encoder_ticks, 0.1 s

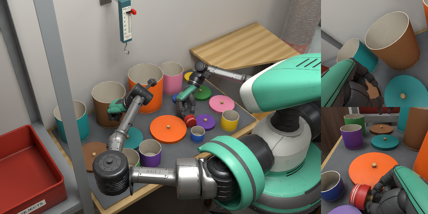R joints 61 28 -60 60 109 -83 -38, 483 -83 38, -56 19 -81, 33 94 -1, 4, tips 15 32 125, 16 58 126, 6 44 75, -10 40 66, -21 39 59. L joints 87 54 -86 109 51 -82 79, 539 217 144, 0 -1 -100, -93 -37 0, 11, tips 15 -28 124, 15 -65 126, 6 -43 74, -10 -40 66, -22 -39 59. Torso joints 314. Base. Camera -295 696 1111, 57 -46 -68, -61 -79 3
2742,2370,1363,2727,3290,1101,1613,4,15,32,125,16,58,126,6,44,75,-10,40,66,-21,39,59,3041,2666,1073,3283,2623,1117,2942,11,15,-28,124,15,-65,126,6,-43,74,-10,-40,66,-22,-39,59,314,0,0,2048

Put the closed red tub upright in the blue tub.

2740,2378,1364,2743,3287,1106,1616,0,16,39,123,17,55,124,6,44,72,-10,40,63,-20,39,56,3042,2666,1073,3284,2623,1116,2942,11,15,-28,124,15,-65,126,7,-43,74,-10,-40,65,-21,-39,59,314,0,0,2048
